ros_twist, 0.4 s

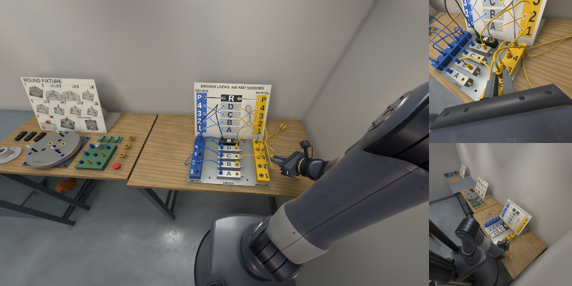R 388 -81 115, 62 52 -60, 64 -76 0, 13. Base. Camera 16 157 663, 63 4 -78, 6 -100 0

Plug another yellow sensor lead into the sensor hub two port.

twist: {linear: {x: -0.014, y: 0.077, z: -0.068}, angular: {x: 0.03, y: -0.01, z: 0.13}}
gripper: {position: 0.000}
cmd_vel: {linear: {x: 0.000, y: 0.000}, angular: {z: 0.000}}
